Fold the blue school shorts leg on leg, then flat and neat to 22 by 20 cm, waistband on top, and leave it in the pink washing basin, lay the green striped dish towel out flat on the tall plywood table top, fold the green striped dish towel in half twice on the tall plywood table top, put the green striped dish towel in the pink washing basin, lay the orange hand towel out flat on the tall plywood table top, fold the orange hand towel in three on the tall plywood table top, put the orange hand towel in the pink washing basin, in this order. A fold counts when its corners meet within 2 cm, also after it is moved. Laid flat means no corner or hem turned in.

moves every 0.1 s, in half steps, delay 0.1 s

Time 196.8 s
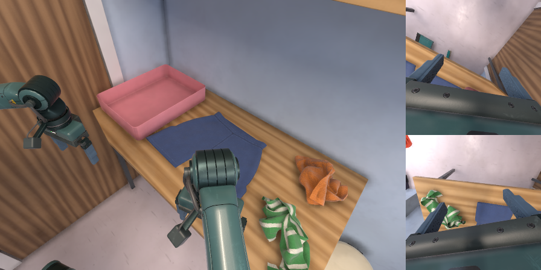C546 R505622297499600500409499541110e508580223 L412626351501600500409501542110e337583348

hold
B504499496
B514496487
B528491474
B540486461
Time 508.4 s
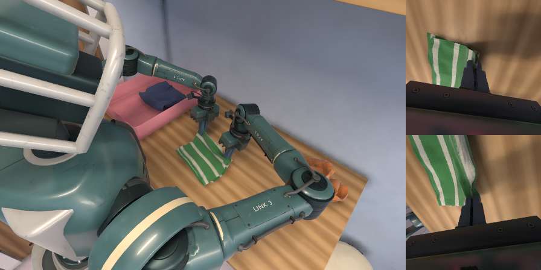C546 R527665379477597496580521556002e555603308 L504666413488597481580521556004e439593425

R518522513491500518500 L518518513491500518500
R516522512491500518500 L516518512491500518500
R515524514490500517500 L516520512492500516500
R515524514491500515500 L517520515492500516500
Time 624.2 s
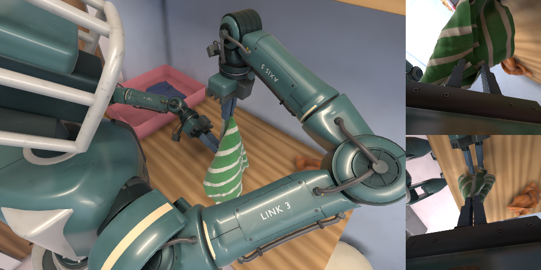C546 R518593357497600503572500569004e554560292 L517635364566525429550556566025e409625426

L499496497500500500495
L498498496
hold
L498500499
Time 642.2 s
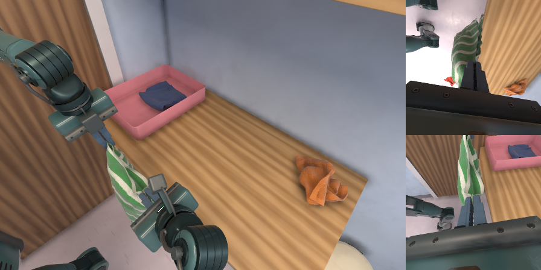C546 R470614312442546567570486570004e509599201 L446598336514599505572486568003e373551368

R474550536511506532500 L503492507493504515500
R472548539512508531500 L505492508496504514500
R475538534511506525500 L503494507497504512500
R481526524508504519500 L501496505497504510500
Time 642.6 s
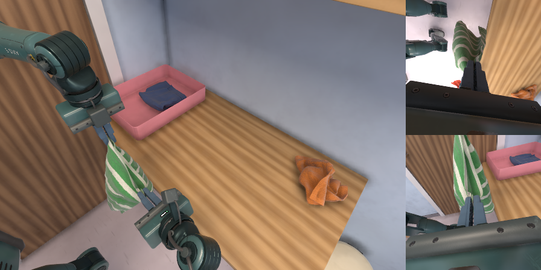C546 R465625320437526573575497566004e508611206 L447596338503600501575497566003e377551367

R490512513
R495504504
R500500500500500500500
hold
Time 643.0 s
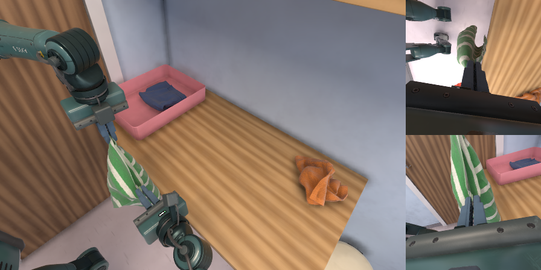C546 R463627322437521574576499565004e508614207 L447596338500600500576500565003e378551367

hold
hold
hold
hold
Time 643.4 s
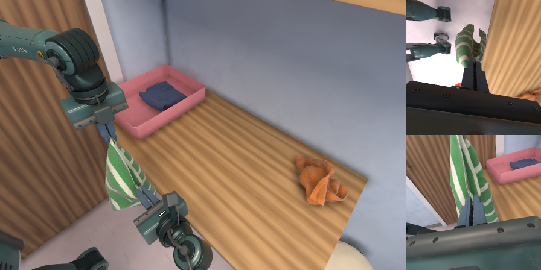C546 R463627322436521574576500565004e508614207 L447596338500600500576500565003e378551367

hold
hold
hold
R500500500500500500503
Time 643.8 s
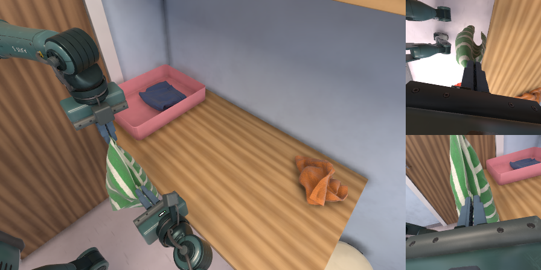C546 R463627322436521574576500565004e508614207 L447596338500600500576500565003e378551367

hold
R500500500500500500511
R500502500
hold
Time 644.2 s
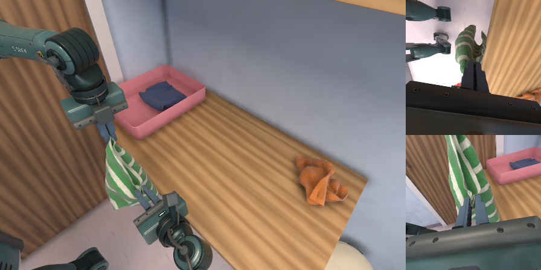C546 R463627322436521574576500565016e508614207 L447596338500600500576500565003e378551367

hold
R500500500500500500514
hold
R501502498499500502517
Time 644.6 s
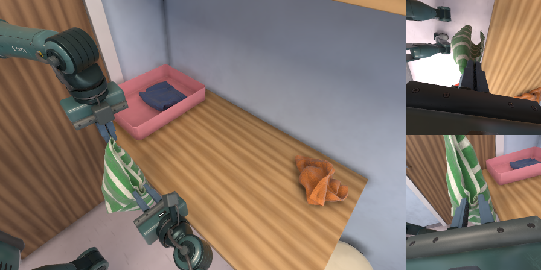C546 R463627322436521574576500565029e508614207 L447596338500600500576500565003e378551367

R504506493501500503500
R510510487504500505514
R516514481508500507500
R521518477508500507512
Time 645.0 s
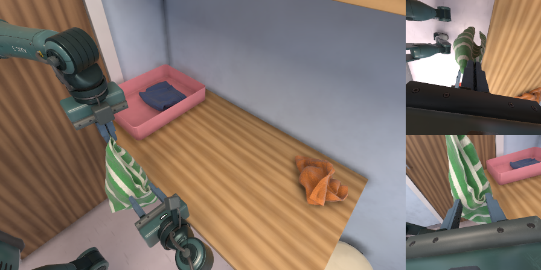C546 R464629320436518575576500565053e506616204 L447596338500600500576500565003e378551367

R521520477508500507500
R518522478508500507507
R517526480509500508500e488514481
R516530481509500508505e486518485
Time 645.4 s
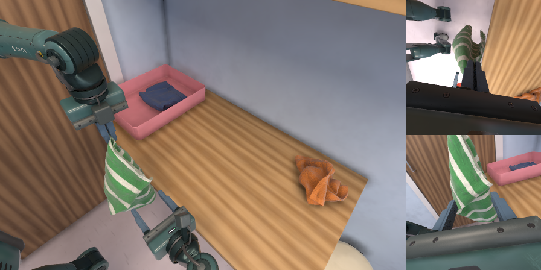C546 R468633315435510576576500565069e503620199 L447596338500600500576500565003e378551367

R512532484509500508500e485522486
R509532485508500507500
R507528488506500506500
R507520492
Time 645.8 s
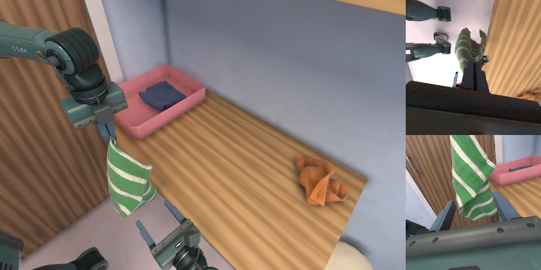C546 R471640312435502576576500565074e500624197 L447596338500600500576500565003e378551367

R502510497503500502500
R500504500502500501500
hold
hold
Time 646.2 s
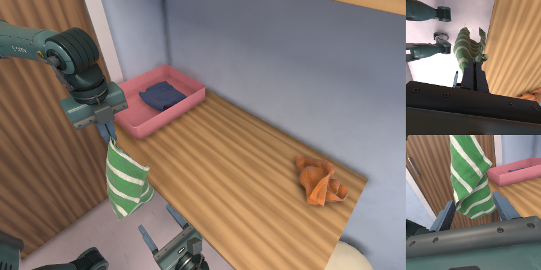C546 R471642311435500576576500565074e499625197 L447596338500600500576500565003e378551367

hold
hold
hold
hold
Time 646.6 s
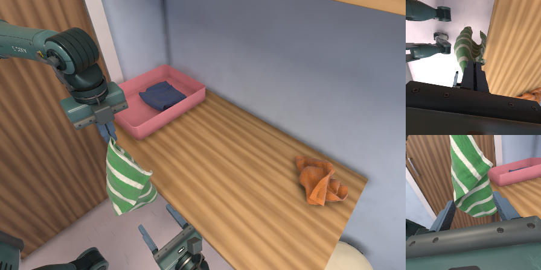C546 R471642311435500576576501565074e499625197 L447596338500600500576500565003e378551367

hold
hold
hold
hold
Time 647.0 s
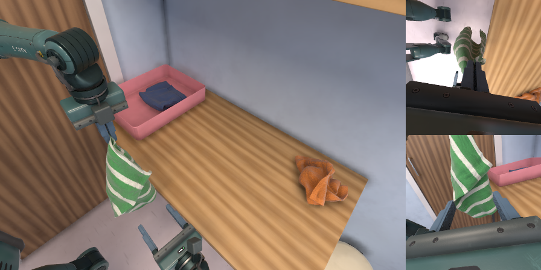C546 R471642311435500576576501565074e500625197 L447596338500600500576500565003e378551367

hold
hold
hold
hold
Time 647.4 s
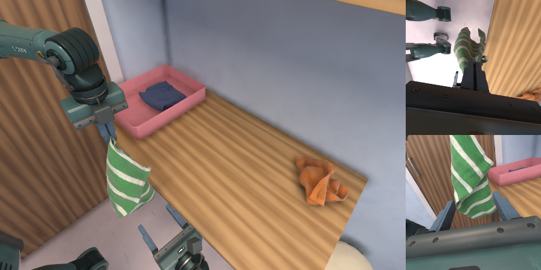C546 R471642311435500576576501565074e500625197 L447596338500600500576500565003e378551367

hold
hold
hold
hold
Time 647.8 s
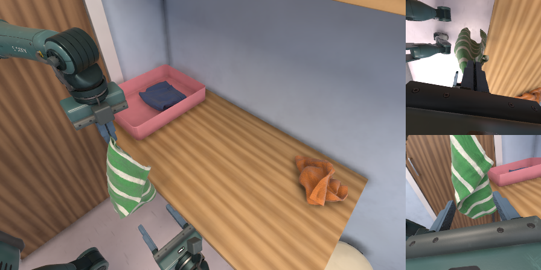C546 R471642311435500576576501565074e500625197 L447596338500600500576500565003e378551367

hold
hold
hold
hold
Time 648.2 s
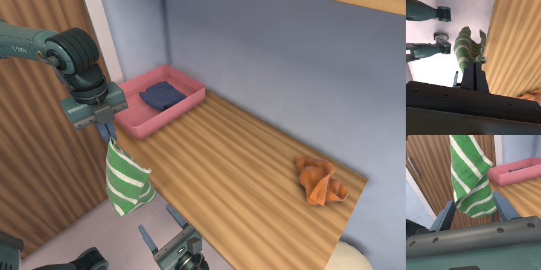C546 R471642311435500576576501565074e500625197 L447596338500600500576500565003e378551367

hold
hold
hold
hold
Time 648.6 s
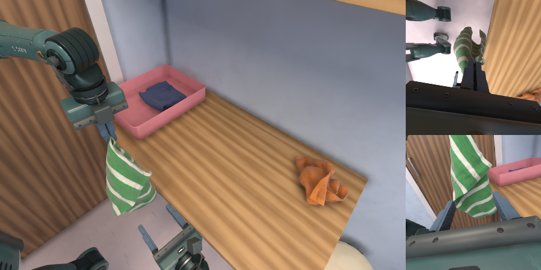C546 R471642311435500576576501565074e500625197 L447596338500600500576500565003e378551367

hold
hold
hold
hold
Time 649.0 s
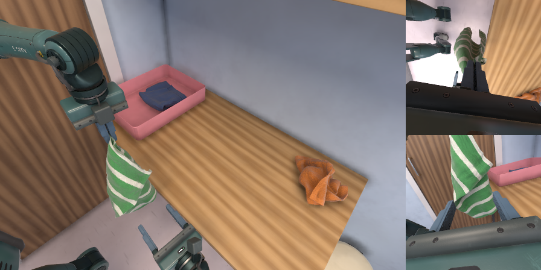C546 R471642311435500576576501565074e500625197 L447596338500600500576500565003e378551367

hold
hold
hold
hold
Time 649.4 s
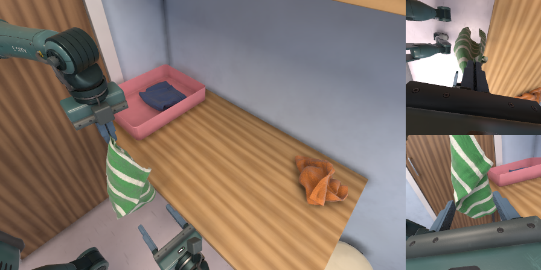C546 R471642311435500576576501565074e500625197 L447596338500600500576500565003e378551367

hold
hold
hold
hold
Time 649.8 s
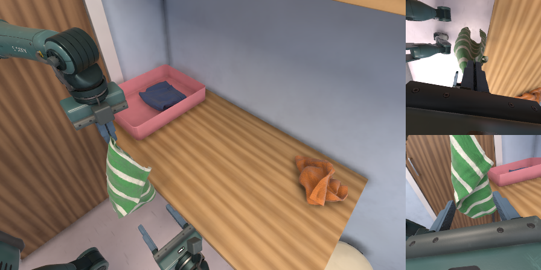C546 R471642311435500576576501565074e500625197 L447596338500600500576500565003e378551367

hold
R500498500 L500500500500504500500
R497496501498498499500 L499500502500510500500
R496494502499496497500 L499500502500516500500
R495494501499494497500 L497500501500520500500
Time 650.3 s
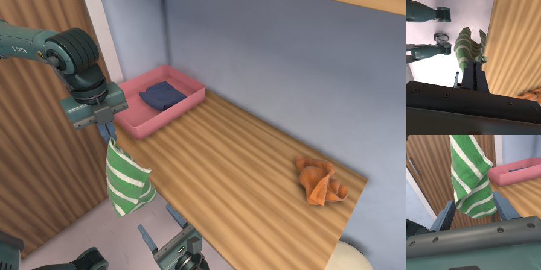C546 R471642311434501575575501566074e500625197 L447596338500600500579500561003e378552367

R493494503497492498500 L498500499500526500500
R492492505497492498497 L498500499499530502500
R492490505498492496500 L499500502499534502500
R492490502498492496500 L499500502500534500500
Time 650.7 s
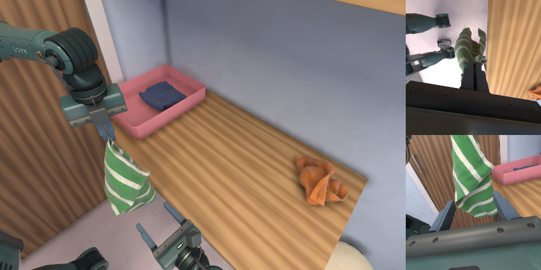C546 R469640312430503572572500570071e501624200 L447596338500600500589500545003e378553368

R491490504496492495500 L497500501500536500500
R491490504498490496500 L497498501500536500500
R491490504498490496500 L497498501500536500500
R491490504498492496496 L497500501500534500500
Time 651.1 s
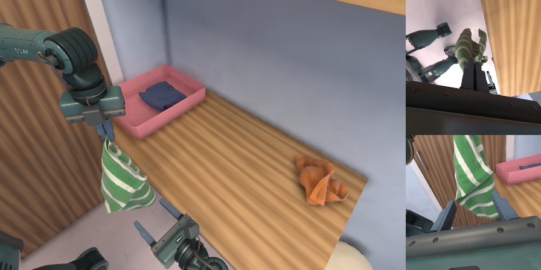C546 R467638313426506567567500574071e503623203 L446596339500600500598500520003e378555369

R491488504498492496500 L497500501500534500500
R491488504498490496496 L497500501500536500500
R491490504496490495500 L497500501500536500500
R491490504496492495500 L499500502500536500500
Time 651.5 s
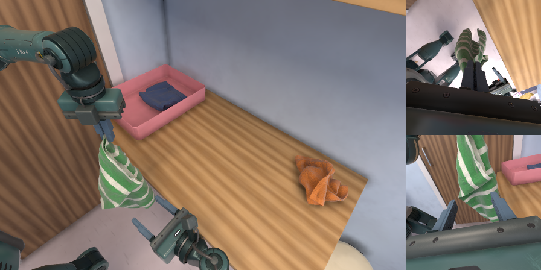C546 R465635314422510562562499579066e505622206 L445596339500600500600500494003e379557370

R491490504498492496500 L497500501500536500500
R491490504498492496497 L497500501500534500500
R492490505498490496500 L497500501500534500500
R491490504497490498500 L497500501499536502500
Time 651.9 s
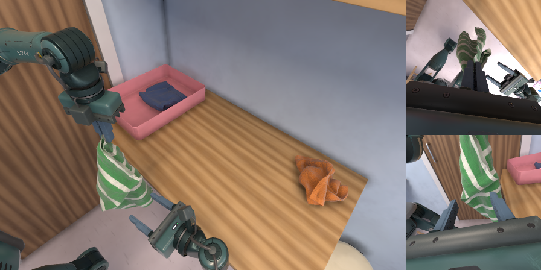C546 R464633315419514556557499582063e506620209 L445596339500600500595500469003e379558371

R492490505498492496500 L497500501499534502500
R493490503498492496500 L500500500500532500500
R493492503498494496500 L500500500500528500500
R493494503498494499497 L497500501500524500500
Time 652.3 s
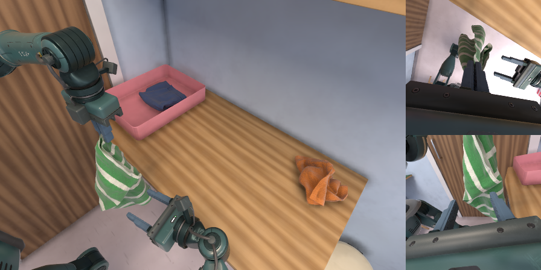C546 R462631316415516551551500586063e507619213 L445596339500600500584500446003e379560371

R495494501498496499500 L497500501498518499500
R497496501498496499500 L500500500498512499500
L500500500500506500500
hold
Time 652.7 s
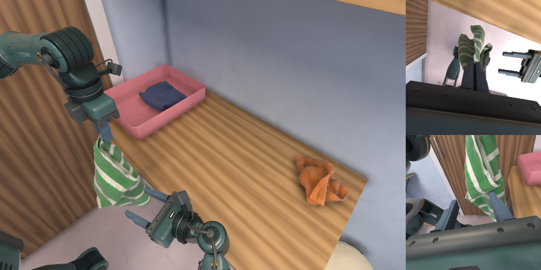C546 R461630316414518548549501587060e507619215 L444596339500600499577500437003e379561372

hold
hold
hold
hold
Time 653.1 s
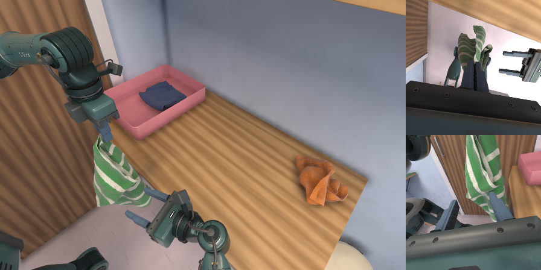C546 R461630316414518548549501587060e507619215 L444596339500600500577500436003e379561372

hold
hold
hold
hold
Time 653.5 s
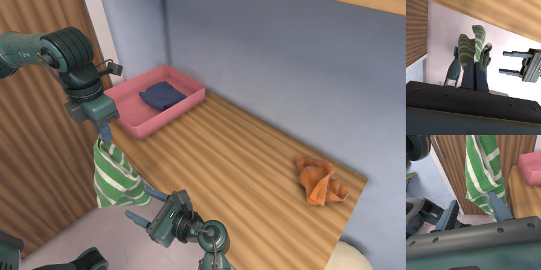C546 R461630316414518548549501587060e507619215 L444596339500600500577500437003e379561372

hold
hold
hold
hold
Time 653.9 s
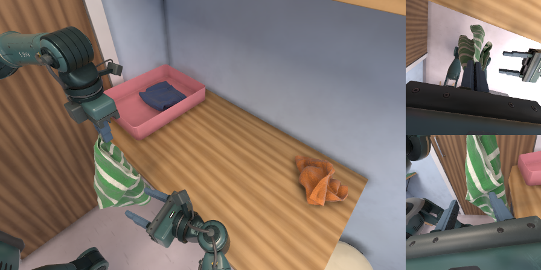C546 R461630316414518548549501587060e507619215 L444596339500600500577500437003e379561372

hold
L500500500500504500500e498490496
L500500500500508500500e493486496
L500500500500512500500e496486495
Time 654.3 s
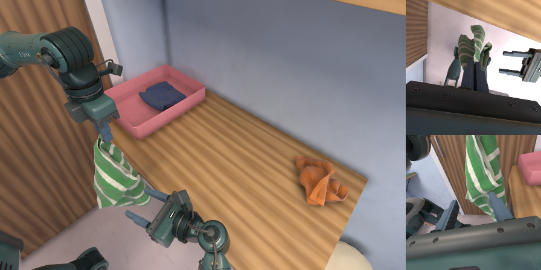C546 R461630316414518548549501587060e507619215 L444596339500600500576500435003e378559371

L502500501500514500500
L502500501500518500500
L502500501500520500500
L500500500500524500500
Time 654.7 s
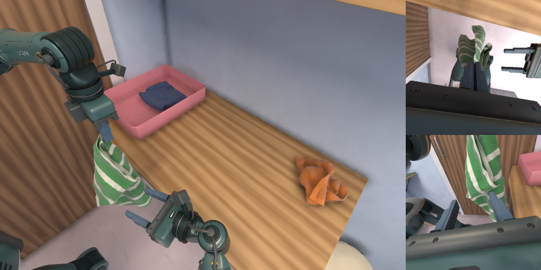C546 R461630316414518548549501587060e507619215 L445596339500600500568500427003e379559371

L500500500500526500500
L502500501500530500500
L502498501500532500500
L502500501500534500500e501500498
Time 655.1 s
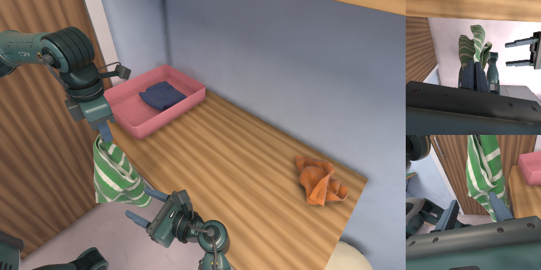C546 R461630316414518548549501587060e507619215 L445596340500600500552500415003e379560372

L502500501500536500500e496490495
L502500501500536500500e494484494
L499498502500536500500
L501500503500536500500
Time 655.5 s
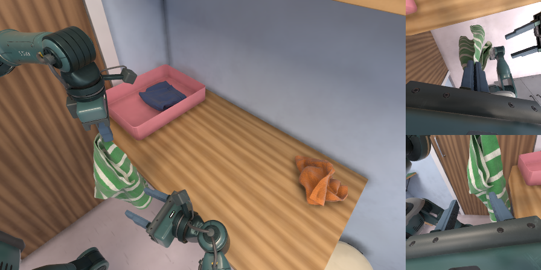C546 R461630316414518548549500587060e507619215 L445596340500600500528500404003e379559371

L502500501500536500500
L502500501500534500500
L502498501500534500500
L502500501499534502500e499494497
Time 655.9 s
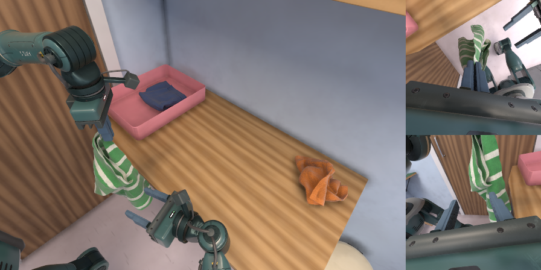C546 R461630316414518548549501587060e507619215 L445596340500600500503500400003e379560371

L502500501499534502500e494484494
L500498500500532500500
L501498503501528498500
L501500503500526500500
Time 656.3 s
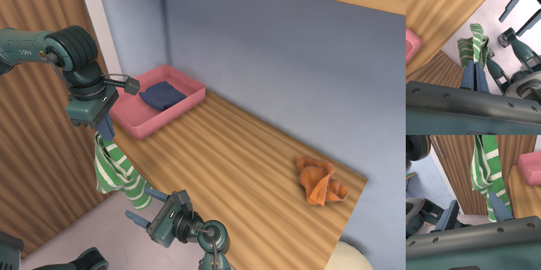C546 R461630316414518548549501587060e507619215 L446596340500600500479500402003e379559371

L502502501500522500500
L501500498500518500500
L500500500500516500500
L500500500500512500500
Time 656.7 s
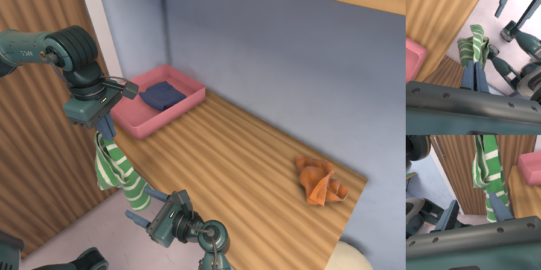C546 R461630316414518548549501587060e507619215 L446596340500600500464500407003e379560371

L500500500500510500500
hold
hold
hold
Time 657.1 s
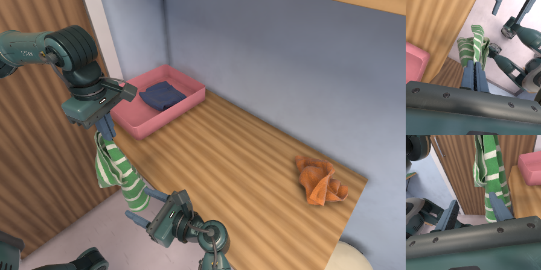C546 R461630316414518548549501587060e507619215 L446596340500600500458500409003e380560371

hold
hold
hold
hold
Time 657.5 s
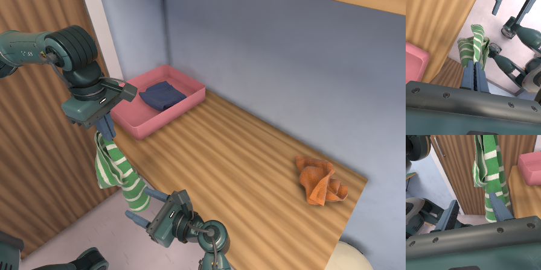C546 R461630316414518548549501587060e507619215 L446596340500600500459500409003e380560371

hold
hold
hold
hold
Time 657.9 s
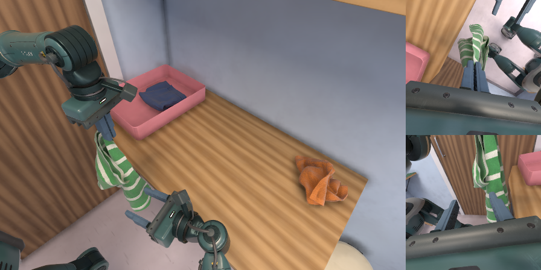C546 R461630316414518548549501587060e507619215 L446596340500600500459500409003e380560371

hold
hold
R499500502 L502500501500504500500
L502500501500508500500
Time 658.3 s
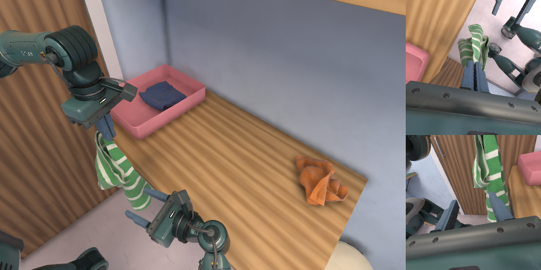C546 R461630316414518548549501587060e507619215 L446596341500600500458500409003e380560371

R498500503 L502500501500512500500
R495500504500500500497 L502500501500516500500
R494500506 L503500502500520500500e498490496
R494500506500500500496 L504500500500522500500e495480492
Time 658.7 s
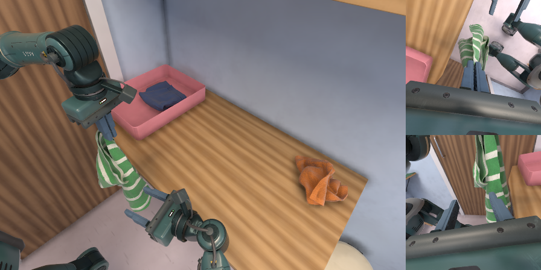C546 R460630317414518548549501587057e507619216 L446596341500600500448500415003e380560371

R494498506 L504498500500526500500
R493498508 L504500500500530500500
R494500510 L505500503499532502500
R494500510502502501496 L506500501499532502500
